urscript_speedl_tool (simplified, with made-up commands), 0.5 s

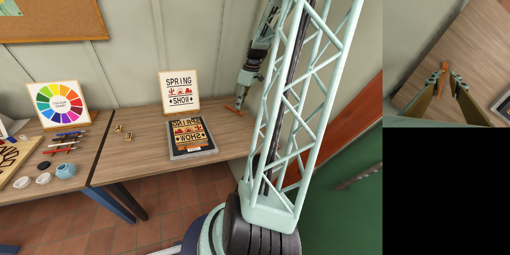R 341 501 772, -2 100 -1, -71 -2 -70, 25. Base. Head -29 43. Camera 584, 0 68 73, 100 0 0

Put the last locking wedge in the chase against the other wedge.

speedl(in_tool([0.001, -0.015, 0.032, 0.01, 0.00, 0.09]), a=5)
rq_move(219)
set_base([0.000, 0.000, 0.000])
set_head([0.00, 0.00])
